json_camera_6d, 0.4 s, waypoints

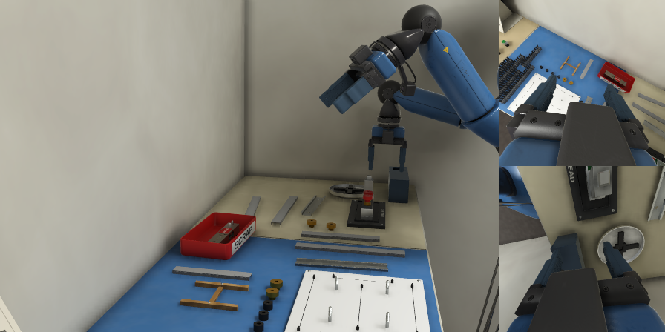R 414 2 1823, -1 98 20, -98 -6 21, 80. L 166 -126 1174, -75 66 4, -13 -21 97, 94. Base. Camera 497, 0 -98 -21
{"right": {"position": [0.414, 0.002, 1.823], "rotation": [-0.221, 0.195, -0.956, -0.975, -0.056, 0.214], "gripper": 0.080}, "left": {"position": [0.166, -0.126, 1.174], "rotation": [-0.651, -0.719, -0.243, -0.129, -0.210, 0.969], "gripper": 0.094}, "base": [0.000, 0.000, 0.000]}

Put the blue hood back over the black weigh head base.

{"right": {"position": [0.474, -0.007, 1.900], "rotation": [-0.221, 0.201, -0.954, -0.975, -0.055, 0.215], "gripper": 0.080}, "left": {"position": [0.166, -0.126, 1.174], "rotation": [-0.652, -0.719, -0.243, -0.129, -0.210, 0.969], "gripper": 0.094}, "base": [0.000, 0.000, 0.000]}
